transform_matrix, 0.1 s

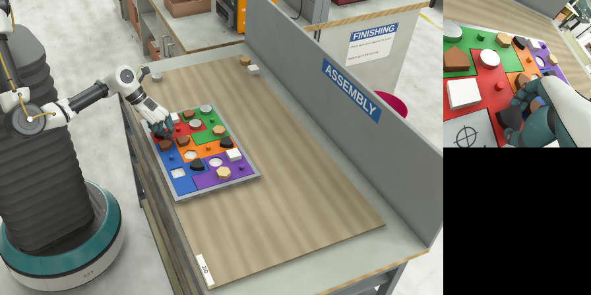R 346 -473 47, 2 0 -100, 47 -88 1, 35, tips 15 21 124, 25 71 125, 6 72 125, -10 43 56, -22 42 51. Base. Camera -165 -1500 1021, 44 59 -68, 80 -60 0
matrix: 0.881 0.473 0.015 0.346 0.473 -0.881 -0.002 -0.473 0.013 0.009 -1.000 0.047; gripper: 0.035; thumb: 0.015 0.021 0.124; index: 0.025 0.071 0.125; middle: 0.006 0.072 0.125; ring: -0.010 0.043 0.056; little: -0.022 0.042 0.051
base: 0.000 0.000 0.000

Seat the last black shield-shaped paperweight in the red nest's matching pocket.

matrix: 0.881 0.473 0.015 0.346 0.473 -0.881 -0.001 -0.473 0.013 0.008 -1.000 0.047; thumb: 0.015 0.020 0.124; index: 0.025 0.072 0.125; middle: 0.006 0.073 0.125; ring: -0.011 0.043 0.056; little: -0.021 0.041 0.052
